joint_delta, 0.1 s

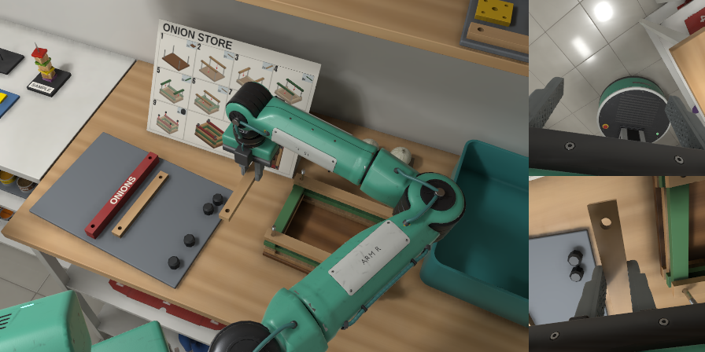R joints 101 77 -95 112 -86 96 86, 492 -440 153, -2 -2 -100, -76 -64 3, 23. L joints 100 42 -90 88 97 -98 46, 646 251 211, 0 0 -100, 0 -100 0, 110. Torso joints 614. Base. Camera -114 -180 1060, 52 -25 -81, -40 -91 2

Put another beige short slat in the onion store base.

R509566517502498537432477 B500500500
